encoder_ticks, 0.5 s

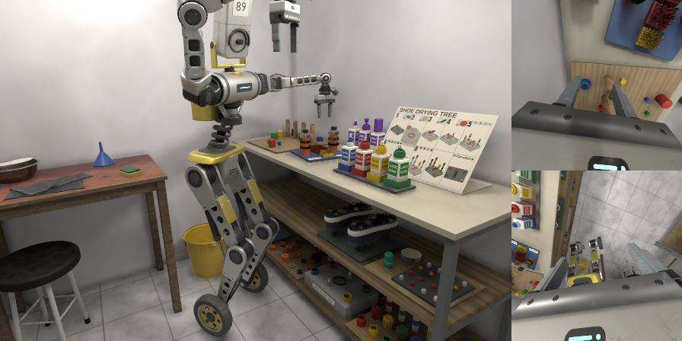R joints 158 29 -135 75 -37 105 -150, 407 -225 1291, 0 0 -100, 0 -100 0, 110. L joints 99 107 -95 79 -93 94 -68, 231 663 962, 0 0 -100, -66 -75 0, 56. Torso joints 411. Base. Camera 851 -1173 1231, -49 82 -30, 86 50 -4
3847,2372,517,2902,1631,3244,341,110,3178,3263,973,2950,988,3115,1269,56,411,0,0,2048

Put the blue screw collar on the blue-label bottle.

3846,2372,517,2902,1630,3244,341,110,3151,3218,772,2692,1107,2917,1127,56,412,0,0,2048
